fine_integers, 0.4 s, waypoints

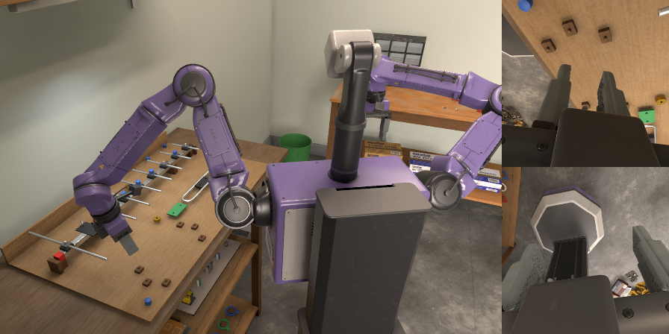R 380 -189 300, 0 0 -100, 0 -100 0, 94. L 134 528 146, 13 -22 -97, 86 51 0, 31. Base. Camera -676 287 859, 85 -9 -52, -11 -99 -1
38020,-18867,30033,-31403,-22,-7,9400,13372,52833,14619,14439,25238,-1831,3070,0,0,0

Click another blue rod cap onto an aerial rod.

38042,-18871,30022,-31399,-22,-10,9400,5495,49061,9706,14159,24566,-2500,3070,-14,-1,-2
